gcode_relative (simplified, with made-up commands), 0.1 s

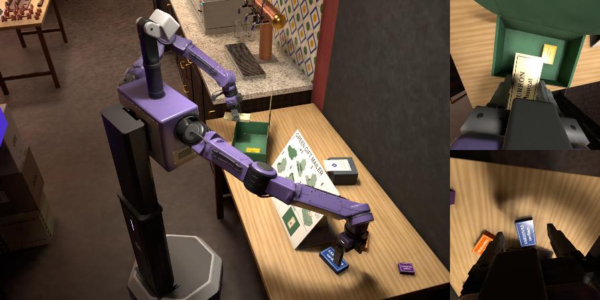R 283 -800 110, 0 0 -100, -99 16 0, 90. L 507 48 183, 17 -20 -96, -74 -67 0, 54. Base. Camera -569 -1200 1279, 48 61 -62, 77 -64 -3

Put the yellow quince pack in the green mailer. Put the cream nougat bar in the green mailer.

T2 G91 G1 X14.9 Y-9.4 Z-14.7 A0.0 B0.0 C0.0 S44.5
